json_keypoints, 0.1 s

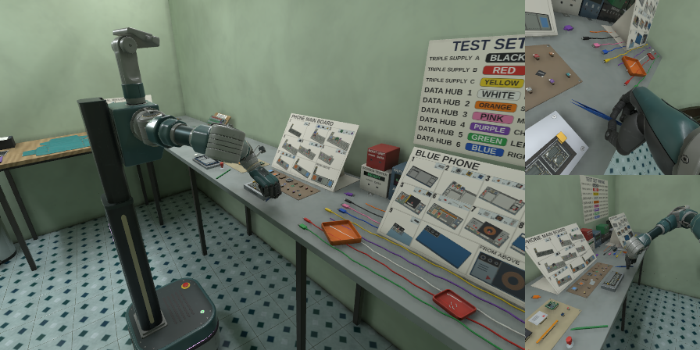R 400 -363 32, 5 -3 -100, 31 -95 4, 0, tips 17 38 106, 19 52 108, 6 44 71, -10 41 63, -21 40 57. Base. Camera -192 -1189 565, 51 76 -39, 82 -58 -5
{"arm": {"points": [394.1, -359.4, 151.7, 397.0, -353.6, 31.5, 403.2, -372.6, 32.4], "thumb": [17.4, 37.8, 106.0], "index": [19.0, 52.5, 108.1], "middle": [6.5, 43.6, 70.8], "ring": [-9.7, 40.8, 62.7], "little": [-21.3, 39.7, 56.7]}, "base": [0.0, 0.0, 0.000]}

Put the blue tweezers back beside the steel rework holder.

{"arm": {"points": [394.4, -361.4, 138.8, 397.1, -355.5, 18.6, 403.2, -374.5, 19.4], "thumb": [17.6, 39.7, 104.9], "index": [19.5, 50.3, 107.0], "middle": [6.1, 43.8, 71.3], "ring": [-9.8, 40.8, 62.7], "little": [-21.0, 39.7, 56.6]}, "base": [0.0, -0.1, 0.000]}
